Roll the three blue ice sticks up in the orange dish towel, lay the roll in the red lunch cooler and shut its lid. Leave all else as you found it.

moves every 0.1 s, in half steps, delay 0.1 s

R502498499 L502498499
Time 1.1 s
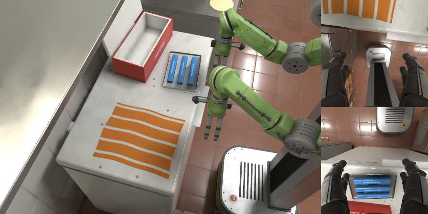C557 R570746470500600500480500402126t518426647i518574647m482574647r482426647e638706441 L553735387500600500519500598126t518574647i518426647m482426647r482574647e614696348

hold
L502500499
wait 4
B503501502
B513506507
B526513514
B536519519
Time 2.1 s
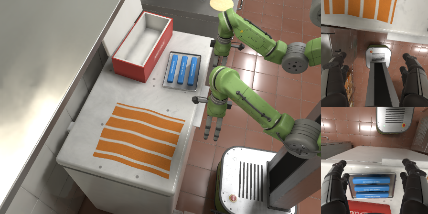C557 R569745469499600500481500402126t518426647i518574647m482574647r482426647e635706441 L552734387500600500518500598126t518574647i518426647m482426647r482574647e613696347

B539520520
B534517518
B522511512
hold
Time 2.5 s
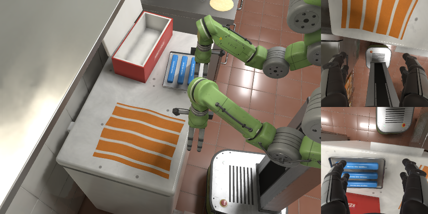C557 R545746459501600500487500401126t518426647i518574647m482574647r482426647e616706435 L533736375501600500512500599126t518574647i518426647m482426647r482574647e598696340

hold
hold
hold
hold
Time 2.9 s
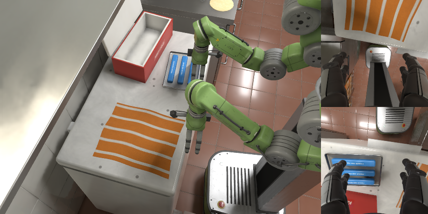C557 R545745458499600500487500401126t518426647i518574647m482574647r482426647e614706434 L534734374500600500512500599126t518574647i518426647m482426647r482574647e598696338

hold
hold
hold
hold
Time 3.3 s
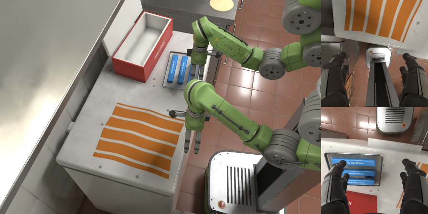C557 R543746458500600500488500401126t518426647i518574647m482574647r482426647e613706434 L532735374501600500512500599126t518574647i518426647m482426647r482574647e597696339

hold
R499490512501484502500t500504500i500496500m500496500r500504500 L487490493504488498500
R491484521503470501500t500510500i500490500m500490500r500510500 L464484483507474496500
R486482525503464501500t500512500i500488500m500488500r500511500 L453482479509468495500
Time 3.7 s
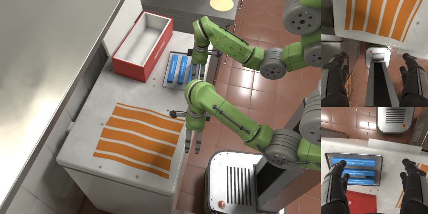C557 R544745459499600500492500400126t518427647i518573647m482573647r482427647e613706434 L532734374501600501508499600126t518574647i518426647m482426647r482574647e596696339

R488482524503464501500t500510500i500489500m500489500r500511500 L452482478512466496500
R491480525504464503500t500507500i500489500m500489500r500511500 L457480478512466496500
R492480524502464504500t500505500i500489500m500489500r500511500 L461480477510466497500
R495480525501464502500t500505500i500490500m500490500r500510500 L462478479510466497500
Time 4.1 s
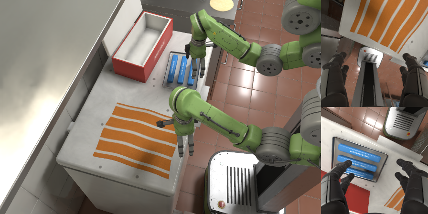C557 R541741465498600502519502402102t518440647i518559647m482559647r482441647e610702436 L521730369504599509483491598126t518574647i518426647m482426647r482574647e588694340

R495480525503464501500t500506500i500496500m500496500r500504500 L459478478509466495500
R493480526504464503500t500507500i500497500m500497500r500503500 L458480479509466495500
R493480526504466503500t500503501i500490500m500490500r500510500 L458480479510466497500
R497480524504466503500t500498500i500499500m500499500r500501500 L457480478510466497500
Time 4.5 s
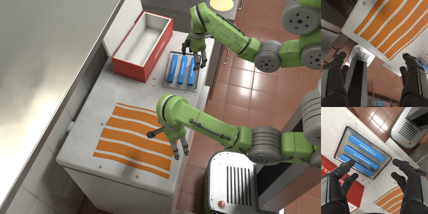C557 R539737470496600502545504411087t518448647i518550647m482550647r482449647e607699437 L512726365504598517458486590126t518574647i518426647m482426647r482574647e580693340

R500480525504464503500t500502500 L458480477510466497500
R501480524503464501500t500503499e489490510 L459480478510466497500
R501480524503464501500e488496511 L460478480510466497500
R501480524502464504500e488500511 L459480478510468497500e469486489
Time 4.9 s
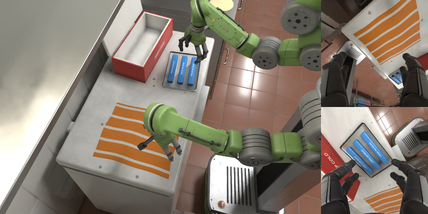C557 R538733476495600503567506426083t518450647i518548647m482548647r482451647e606696439 L502722361501597525436481575126t518574647i518426647m482426647r482574647e573692338

R501480524502464504500e491496509 L459478478510468497500
R503480523503464501500e489496510 L459478478510466497500e483494493
R503480523503464501500e490494512 L459480478510466497500
R504482525504464503500e490494512 L459480478509466495500e480496492
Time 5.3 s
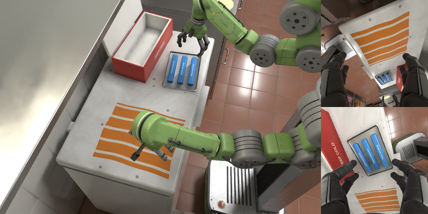C557 R538729481492600503584508447082t518451647i518549647m482549647r482451647e604695441 L493718356497595532419479555126t518574647i518426647m482426647r482574647e566689336

R504480525504464503500e492490511 L460480480510466497500e466498486
R506480524503466501500e490488512 L461480482510468497500e480502492
R505482522503468501500 L467482484508472498500
R503488514501480502500 L481488490505484497500
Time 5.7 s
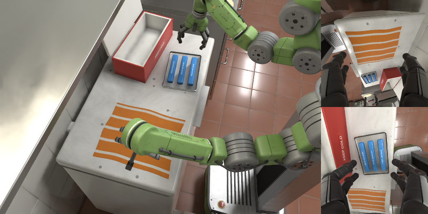C557 R539725487490599502595510472082t518451647i518549647m482549647r482451647e602693443 L484714352491592537408478531126t518574647i518426647m482426647r482574647e559688333

hold
hold
hold
hold
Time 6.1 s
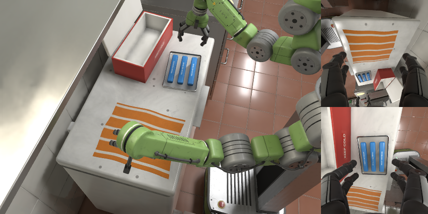C557 R539723489489599502597511480082t518451647i518549647m482549647r482451647e602692444 L481712351490592539405479524126t518574647i518426647m482426647r482574647e557687332

hold
R501498497 L504498498
hold
R504498498
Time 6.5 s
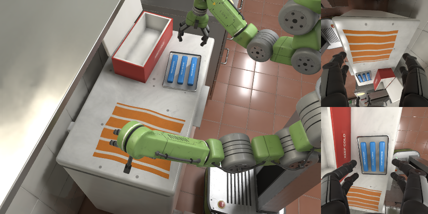C557 R539723488489599502597511480082t518451647i518549647m482549647r482451647e602692444 L481712351489592539405479524126t518574647i518426647m482426647r482574647e558687332

hold
hold
R502500499 L502500499
R502508499e498500501 L502508499e496520500
R502524499 L502522499e496536500
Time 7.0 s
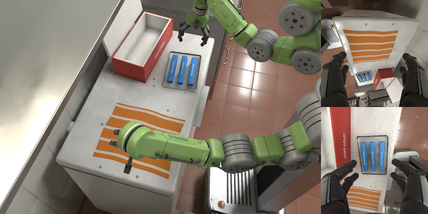C557 R539723488489599502597511480082t518451647i518549647m482549647r482451647e602692444 L481712351489592539405479524126t518574647i518426647m482426647r482574647e558687332

R502538499e495550503 L502538499e498544501
R503550501e495564503 L502550499e500550500
R501554502e496560502 L503556501e500556500
R502554499e500554500 L503554501e500556500
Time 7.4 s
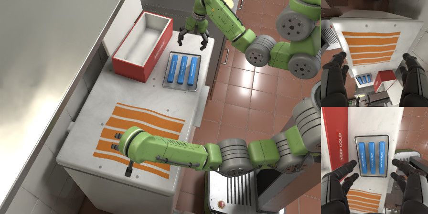C557 R539732488489599502597511480082t518451647i518549647m482549647r482451647e601701444 L481720351489592539405479524126t518574647i518426647m482426647r482574647e557696332

R504548498e500548500 L503548501e500550500
R504538498e498540501 L502536499e498540501
R502522499e496528502 L504522498e498526501
Re495512503
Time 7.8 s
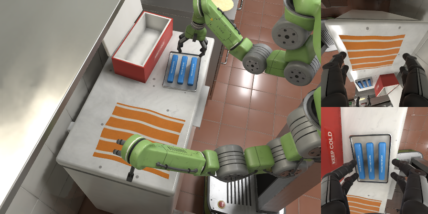C557 R539742488489599502597511480082t518451647i518549647m482549647r482451647e602711444 L481731351489592539405479524126t518574647i518426647m482426647r482574647e557707332

R502500499 L502500499
hold
hold
hold
R499520489500498496500
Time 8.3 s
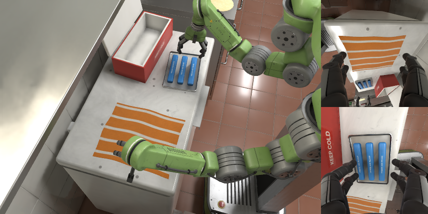C557 R539743488489599502597511480082t518451647i518549647m482549647r482451647e601713444 L481732351489592539405479524126t518574647i518426647m482426647r482574647e557708332

R495542478500498491500
R491562469498498488500
R490570467497498486500
R493566474499500489500
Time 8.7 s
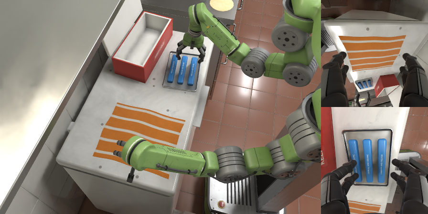C557 R538752484495600501598505481082t518451647i518549647m482549647r482451647e601716443 L481732351489592539405479524126t518574647i518426647m482426647r482574647e557708332

R497556486
R502548495
R504540498
R503522501
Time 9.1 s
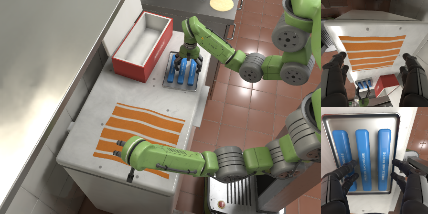C557 R537765481501600500598499481082t518451647i518549647m482549647r482451647e600723442 L481732351489592539405479524126t518574647i518426647m482426647r482574647e557708332

hold
hold
Rt500504500i500498500m500498500r500502500
R502500499t500509500i500493500m500493500r500507500
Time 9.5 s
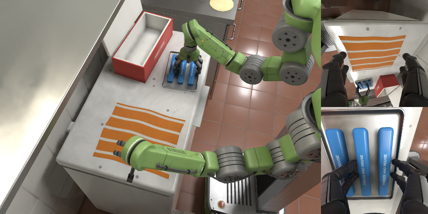C557 R537768481500600500598500481082t518451647i518549647m482549647r482451647e601724442 L481732351489592539405479524126t518574647i518426647m482426647r482574647e557708332

Rt500512500i500489500m500489500r500511500
Ri500489500m500489500r500511500
Rt500510500i500489500m500489500r500511500
Rt500506500
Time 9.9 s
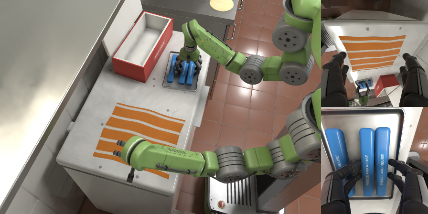C557 R537768481500600500598500481061t518462647i518539647m482539647r482461647e601725442 L481732351489592539405479524126t518574647i518426647m482426647r482574647e557708332

Rt500509498i500486497m500487497r500513497
Rt500519495i500471492m500473492r500528492
Rt500527491i500460485m500462486r500539486
Rr500538487
R502500499i500462487r500537487
Rt500525492
R502500499
hold
R502502499
hold
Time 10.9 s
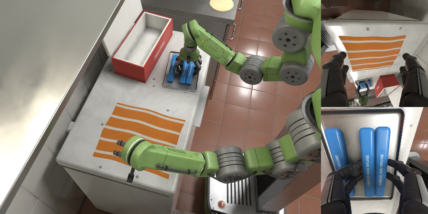C557 R537768481500600501598500481054t518466646i518536646m482535646r482465646e601725442 L481732351489592539405479524126t518574647i518426647m482426647r482574647e557708332

R502500499
R502484499
R502464499
R498442492501500502500
R493430483501500506500
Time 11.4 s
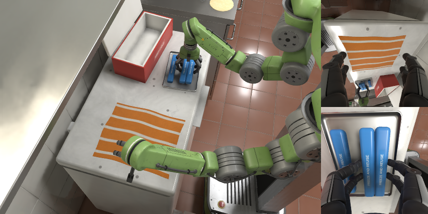C557 R536763481500600500598500481054t518466646i518536646m482535646r482465646e600723442 L481732351489592539405479524126t518574647i518426647m482426647r482574647e557708332

R490444476501500506500
R490464476501500506500
R494482485
hold
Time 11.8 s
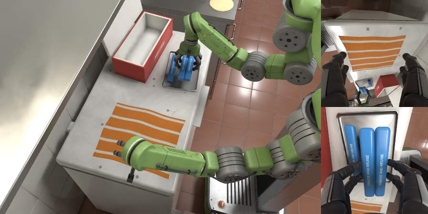C557 R534753476495600502598505481054t518466646i518536646m482535646r482465646e601718441 L481732351489592539405479524126t518574647i518426647m482426647r482574647e557708332

hold
hold
hold
R488498477
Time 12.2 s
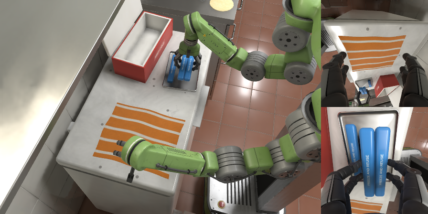C557 R534753476496600501598505481054t518466646i518536646m482535646r482465646e601718441 L481732351489592539405479524126t518574647i518426647m482426647r482574647e557708332

R471498450
R459496426500502500500
R453498414500504500500
R447498408499504498500
